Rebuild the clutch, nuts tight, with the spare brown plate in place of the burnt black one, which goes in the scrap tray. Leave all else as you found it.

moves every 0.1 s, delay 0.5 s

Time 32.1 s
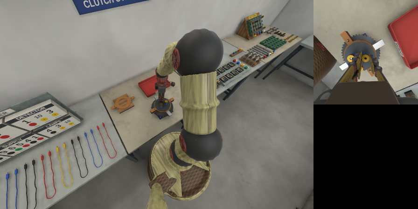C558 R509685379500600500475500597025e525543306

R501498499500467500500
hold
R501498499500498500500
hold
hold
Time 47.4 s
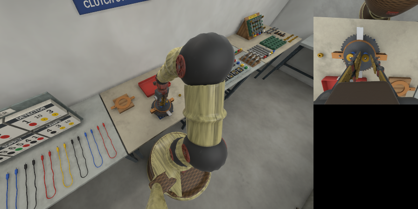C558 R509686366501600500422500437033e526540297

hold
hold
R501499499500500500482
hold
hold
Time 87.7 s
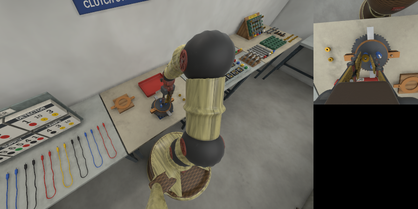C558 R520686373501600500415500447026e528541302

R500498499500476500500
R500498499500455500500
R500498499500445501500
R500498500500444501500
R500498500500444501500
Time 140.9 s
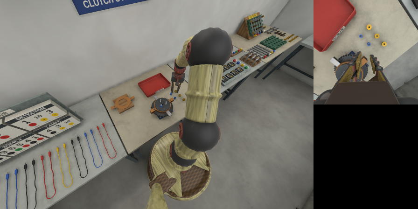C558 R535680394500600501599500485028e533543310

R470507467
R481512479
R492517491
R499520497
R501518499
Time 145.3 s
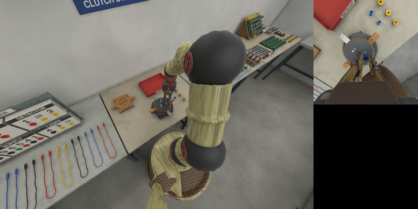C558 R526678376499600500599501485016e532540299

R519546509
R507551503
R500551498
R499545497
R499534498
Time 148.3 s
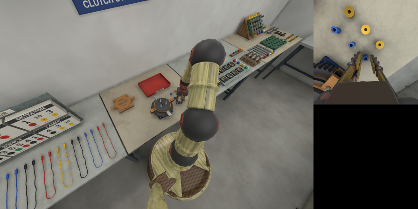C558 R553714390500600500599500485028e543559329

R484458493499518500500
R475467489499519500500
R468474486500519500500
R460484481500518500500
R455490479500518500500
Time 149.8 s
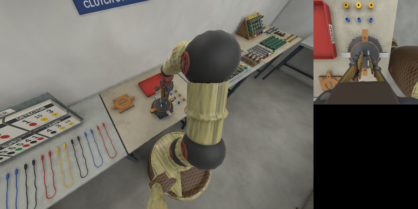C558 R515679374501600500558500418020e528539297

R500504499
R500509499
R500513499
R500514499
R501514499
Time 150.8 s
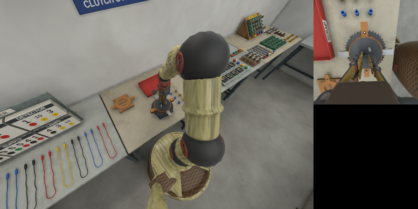C558 R513689373500600500555500416020e526543303

hold
hold
hold
hold
hold
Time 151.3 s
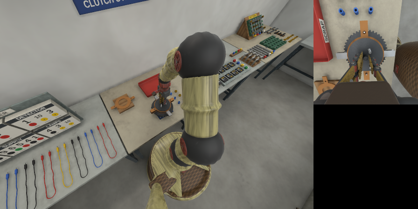C558 R513691373500600500555500416020e526543305

hold
hold
hold
hold
hold
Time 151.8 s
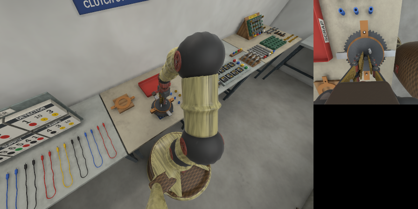C558 R513691373500600500555500416014e526543305

hold
R500492499
R500485499
R500477500
R501473499
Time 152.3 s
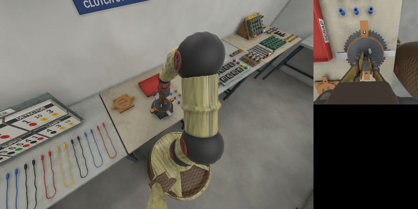C558 R513691373500600500555500416014e526543305

R501470499
R499470499
R491472494500498500500
R481476487500495500500
R468484478500491500500
R458492472500489501500
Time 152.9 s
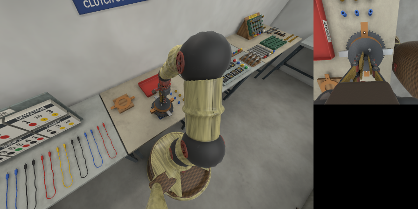C558 R513683372500600500555500416014e527540298

R453495469500488501500
R453496469500487501500
R453496469500487501500
R454497469499487501500
R454497469499488501500
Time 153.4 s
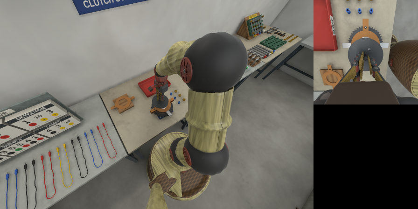C558 R505673367501600500561500421014e527537289

R454498470499487501500
R455503471499486501500
R459512473499485501500
R470528479500485501500
R482541487500485501500
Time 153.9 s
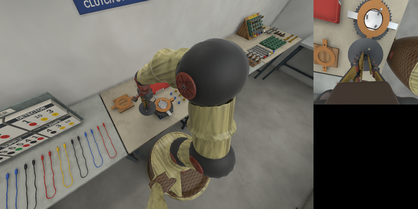C558 R478673350501600501579500439014e523536283

R493550494499486501500
R500551499499487501500
R503547500500490501500
R502539499500493500500
R502527499500496500500
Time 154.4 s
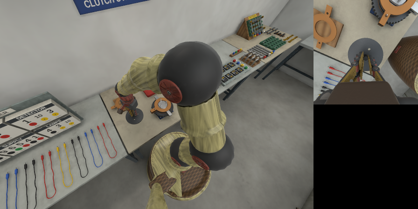C558 R458680337501600501591500459014e515539286

R502517499
R502509500
R502506500
Re491503508
hold
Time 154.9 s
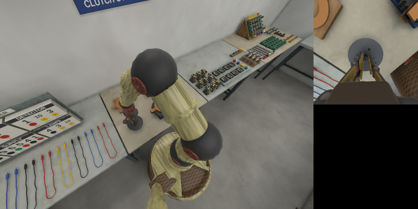C558 R456708335501600500598499479014e497551300

hold
R501499500500500500512
hold
hold
hold
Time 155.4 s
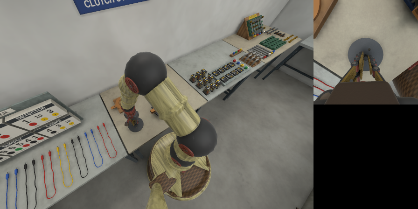C558 R456714335500600500598500480014e495553302

hold
hold
R502499499
hold
hold
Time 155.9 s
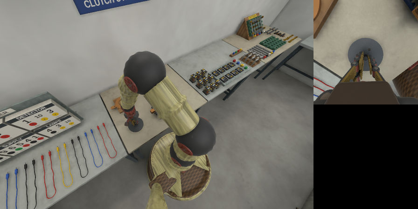C558 R456714336500600500598500480016e494553303

hold
hold
hold
R502498500
hold
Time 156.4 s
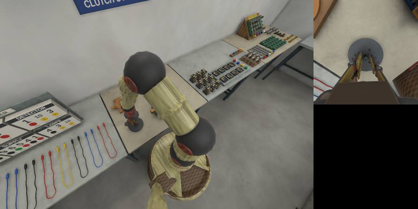C558 R456714335500600500598500480026e494553303

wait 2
R502492500500500500511
R502484500500498500500
R501473500500491500500
R501464500500480500500
R501455500500467500500
R503451501500457500500
R507453504499453500500
R512459507499452500500
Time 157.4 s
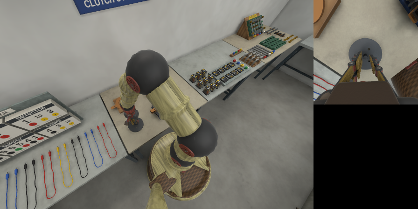C558 R456708335500600500599500485031e498550300

R519468512499451500500
R526476517500451500500
R534485522500451500500
R540493524500451499500
R543497527501452499500
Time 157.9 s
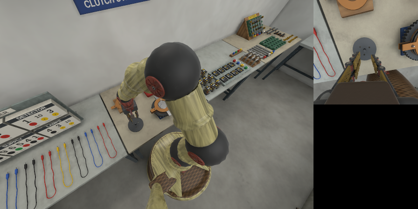C558 R458685337499600500582500557037e512540289

R544499527501453499500
R544501527500453499500
R543505526500455499500
R530520519501469500500
R515536509501485500500
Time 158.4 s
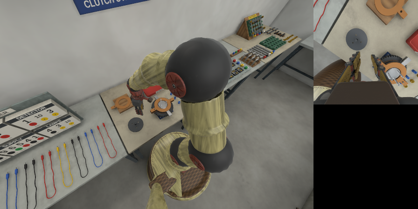C558 R476678349499600500506500600037e521537287

R505538501501495499500
R501529500
R501519499
R502513498
R502506498
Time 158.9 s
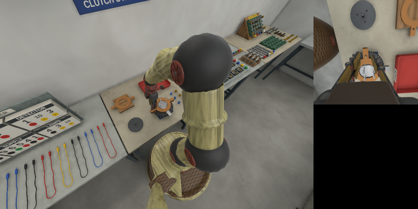C558 R492686360499600499446500584037e521540296

hold
R500499500
hold
hold
hold
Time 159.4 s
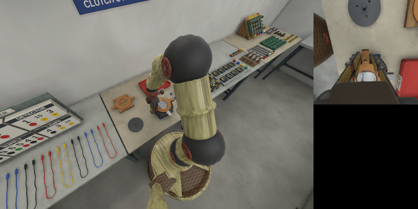C558 R493697359500600500445500583037e518544302

R501498499500500500481
hold
hold
hold
hold
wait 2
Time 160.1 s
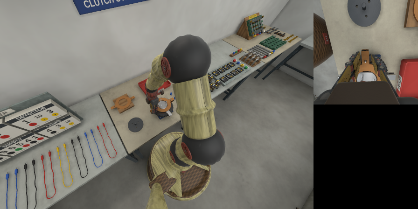C558 R493697360500600500445500584037e518544302

hold
hold
R501499500500500500490
hold
hold
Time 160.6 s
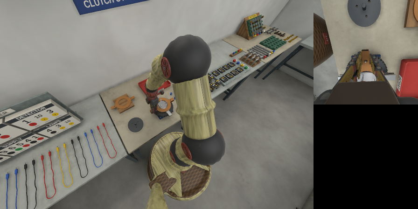C558 R493697360500600500445500584026e518544302

R501499499
hold
hold
hold
R501493499
R501487499
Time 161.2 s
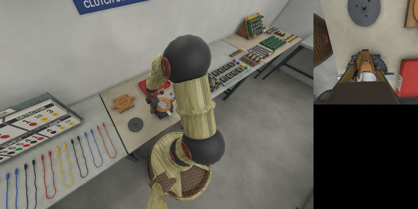C558 R493697360500600500445500584025e518544303

R501481500
R501476500
R500468500
R497463497
R484470488
R468482479
R458492473
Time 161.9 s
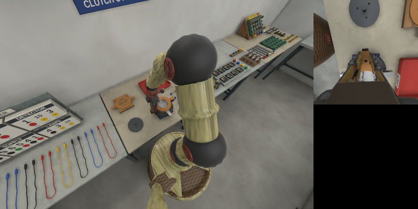C558 R493690359500600500445500584025e520541298

R456497472
R456499471
R457499471
R457498471
R457498471
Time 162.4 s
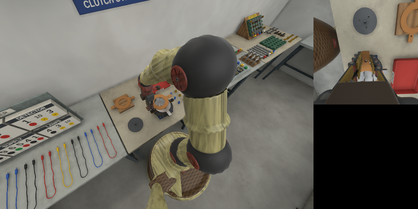C558 R481678352501600500445500584025e521537288

R456499471
R456501471
R458507472
R462517475
R473531482
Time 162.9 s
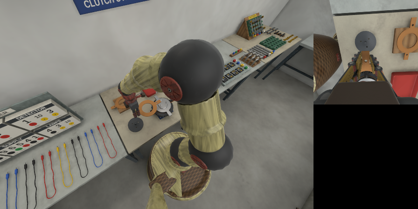C558 R458678337501600500445500584025e515538285

R485543489
R495550495
R500550498
R502544499
R502536499
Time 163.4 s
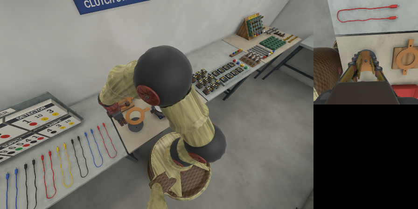C558 R437685324501600500445500584025e501542288

R502525500
R502516500
R502510500
R502507499
R502503500
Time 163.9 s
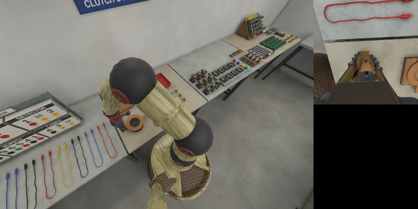C558 R436708322500600499445501584025e489551294

R501501500
hold
hold
R501501500500500500511
hold
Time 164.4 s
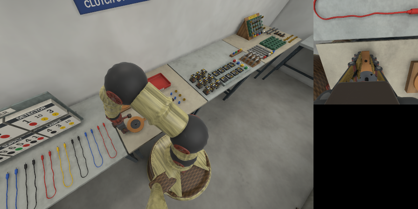C558 R436716322500600500445500583025e483556297

hold
hold
hold
hold
hold
hold
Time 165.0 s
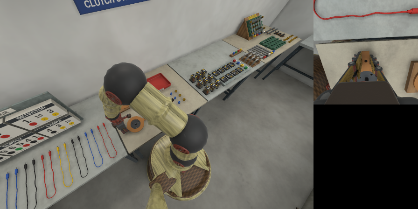C558 R435716322501600500445500584027e482557297

hold
R501493500
R501484500500501501500
R502471500500504501500
R503461499500508500500
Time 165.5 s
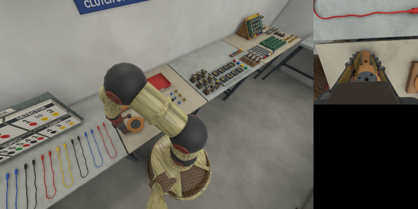C558 R436716322500600500445500584037e482557297

R502453500500513500500
R502451501500517499500
R508454502500519499500
R514459504500519500500
R521466506499519500500
R527473508499519499500
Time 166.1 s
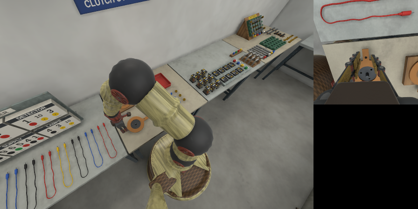C558 R436703322499600500452500588037e492548292

R534481511500518499500
R540488513500518499500
R546493515500519499500
R550496516500519499500
R552499516501519499500
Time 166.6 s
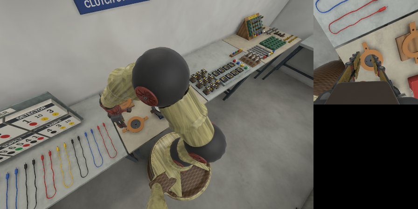C558 R441684324499600500481500598037e505540286

R552499517501518499500
R552499517500518499500
R552500516500519499500
R552500516501519499500
R552499517501519499500
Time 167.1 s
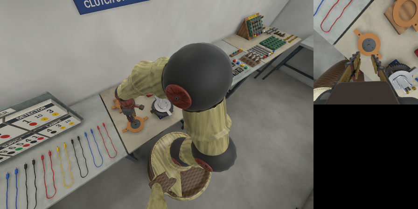C558 R464678332499600499519501598037e522536281

R552499517500519498500
R552500517500518498500
R551500517501518498500
R551501516501518498500
R547507514500517498500
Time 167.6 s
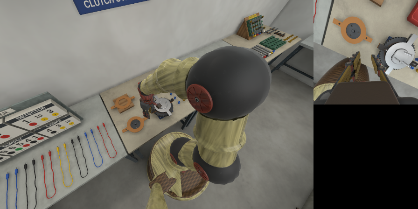C558 R491678341498600500552501586037e529535276

R541517513500515499500
R525531508501509499500
R509539503
R501535499
R500525498
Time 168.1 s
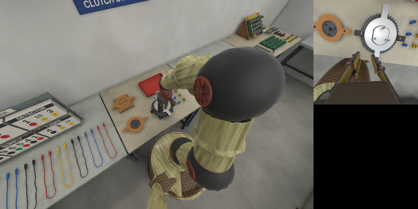C558 R517678350499600500577501564037e531536279

R500516498
R501511498
R501506499
hold
hold
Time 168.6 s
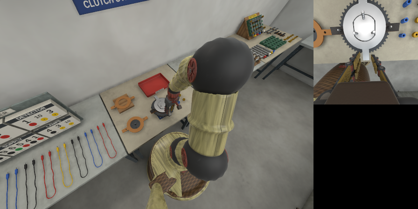C558 R526695353499600500584501555037e531541294

hold
hold
hold
R499499499
hold
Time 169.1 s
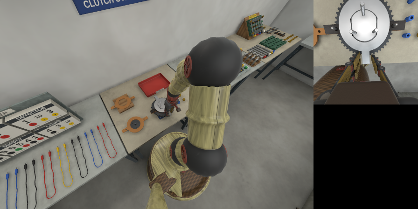C558 R526699353500600500584500555037e530542297

hold
hold
R501498499500500500463
hold
hold
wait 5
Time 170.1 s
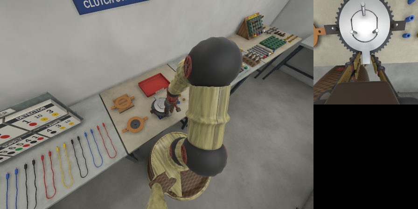C558 R526699353500600500583500555031e530542297

hold
hold
R500496500498500499500
R500492500496500497500
R499489501494500496500
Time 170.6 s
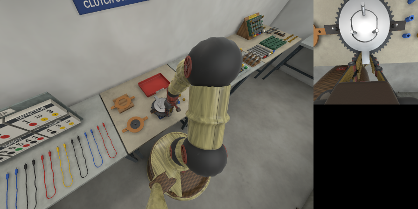C558 R526699353500600500584500555025e530542297

R499488501493500496500
R499488503494500496500
R498490504495500497500
R498495504
R498500503501500500500
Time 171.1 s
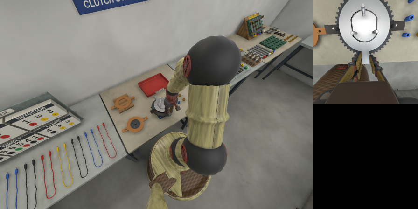C558 R525697353503600495584500555025e529542298

R499501500
hold
hold
R500499499501500501512
hold
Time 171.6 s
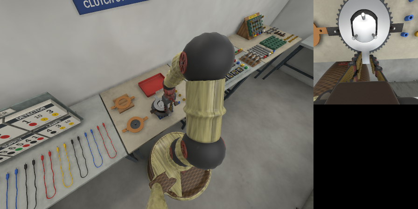C558 R524694355507599489584500555025e528542300

hold
hold
hold
hold
hold
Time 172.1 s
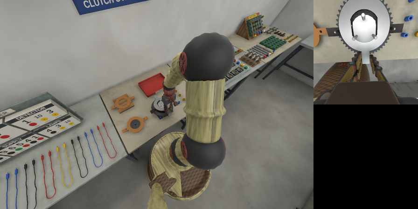C558 R524694355507599490584500555025e528542301

hold
hold
hold
R500493500500500500540
R500486501500500500540
R499475502500499500540
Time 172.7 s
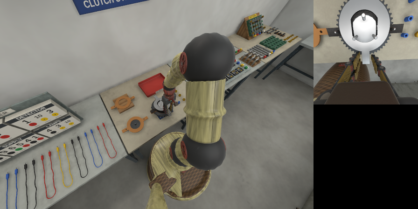C558 R524694355507599490584500555037e528542300

R498469502500497500540
R498473503500486501540
R498485502499472503539
R498494503499465504500
R498498503499463505500
R499499502499462505500
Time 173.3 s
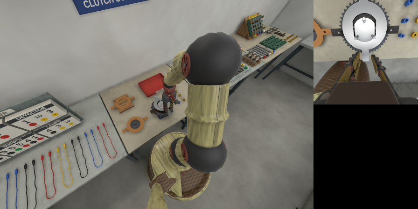C558 R524685356507599490583500556045e529539294

R499499501499462504500
R499499501498462503500
R498499502497462503500
R498499503497462503500
R499500502497464503500
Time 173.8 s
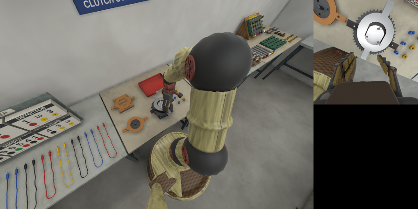C558 R522682358505600492535505593084e529538291

R500506500497469502500
R501513499497475501500
R501515498498486500500
R501512498
R501506498501500500500
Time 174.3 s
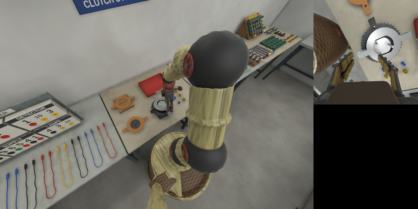C558 R521682359505599491466511594083e529538294

hold
hold
hold
hold
hold
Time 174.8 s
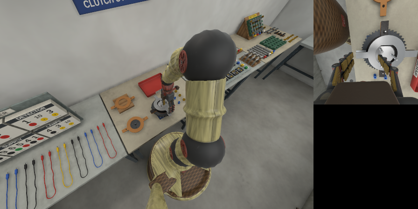C558 R522688359507599489445513583083e528540299

hold
R501502499
R501505498
R501509498500501500500
R501511498
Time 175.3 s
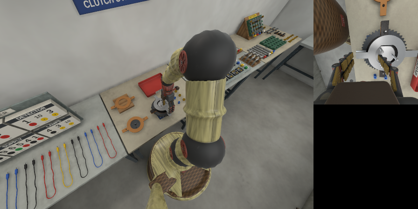C558 R522689359507599490446513583083e528540299

R501510498
R501507498
hold
hold
R500499499
